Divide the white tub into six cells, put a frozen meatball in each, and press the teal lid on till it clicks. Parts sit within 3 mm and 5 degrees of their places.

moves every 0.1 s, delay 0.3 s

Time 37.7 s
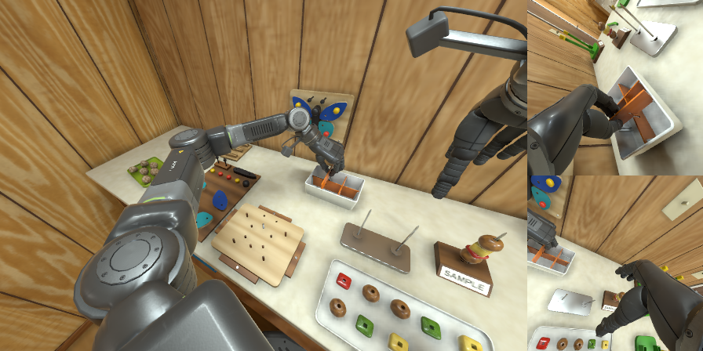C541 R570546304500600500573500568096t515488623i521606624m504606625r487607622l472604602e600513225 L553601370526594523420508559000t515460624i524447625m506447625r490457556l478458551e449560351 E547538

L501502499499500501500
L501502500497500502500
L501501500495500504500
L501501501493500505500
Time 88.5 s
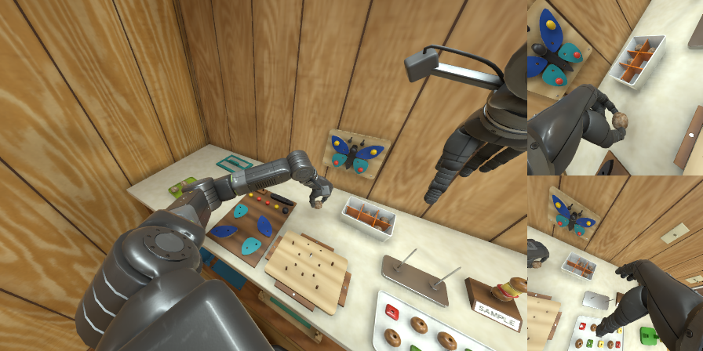C538 R577548310500600500573500568096t515488623i521606624m504606625r487607622l472604602e604516230 L558623365500600500408500460016t514476624i515434625m507455563r490458556l478459551e461593346 E547538

L558499484501512499500
L556499485501512499500
L547499487501510499500
L535498490500507500500
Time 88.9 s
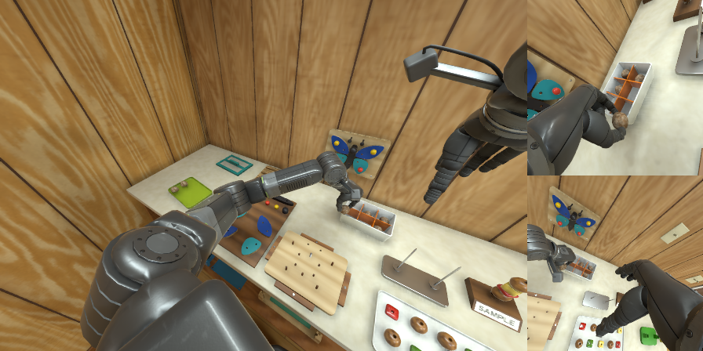C538 R577548310500600500573500568096t515488623i521606624m504606625r487607622l472604602e604516230 L582623360500600500403500476015t515475624i515434625m507455563r490457555l478458550e483594344 E547538

L519498494
L506498497500501499500
hold
hold
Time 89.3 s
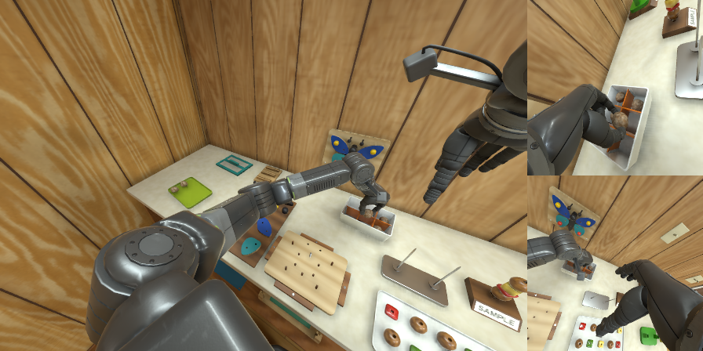C538 R576548310500600500573500568096t515488623i521606624m504606625r487607622l472604602e604516230 L597623356500600500401500487015t515475624i515434625m507455563r490457555l478458550e498591340 E547538

hold
L500510500
L500520500500500501500
L499527499
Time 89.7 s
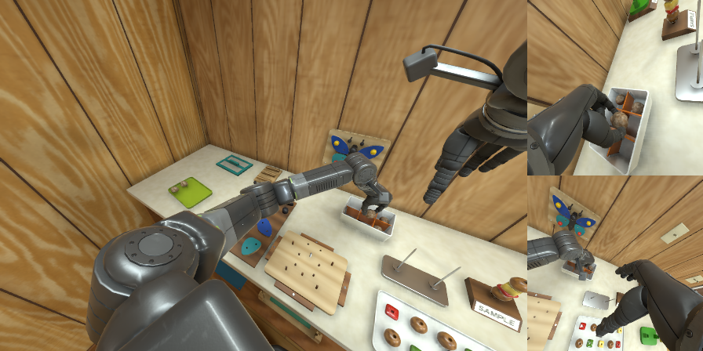C538 R576548310500600500573500568096t515488623i521606624m504606625r487607622l472604602e604516230 L597623356501600500401501487015t515475624i515434625m507455563r490457555l478458550e498591340 E547538

L499523499t500491498i501508498
L499514499t500497500i500503500
Lt500501500i500499500
Lt500501500i500499500
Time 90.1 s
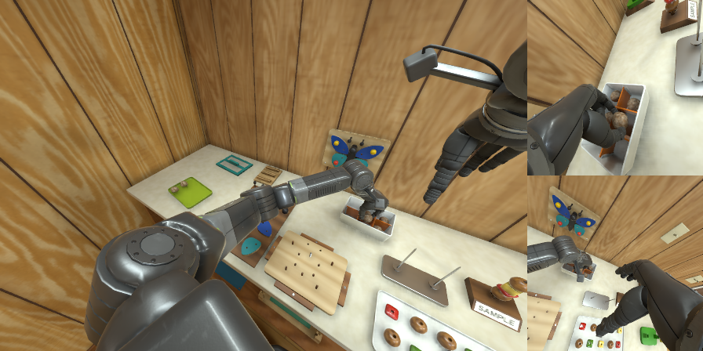C538 R576548310500600500573500568096t515488623i521606624m504606625r487607622l472604602e604516230 L596632356500600500401500487016t515475624i515434625m507455563r490457555l478458550e497594338 E547538

Lt500502500i500498500
hold
Lt500502500i500499500
hold
